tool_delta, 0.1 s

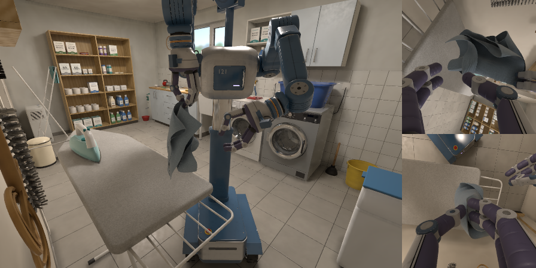R -45 99 553, 5 100 7, 81 0 -58, 0, tips 0 -11 146, 12 6 147, -12 6 147. L 61 185 517, -89 46 2, -46 -89 1, 31, tips 0 -1 140, 12 -49 147, -12 -49 147. Camera 1296, 0 34 94, 100 0 0

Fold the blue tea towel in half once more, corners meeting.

R500504500500500500499t500527485i500480490m500480489 L499504503499499501499t500501501i500500500m500500500
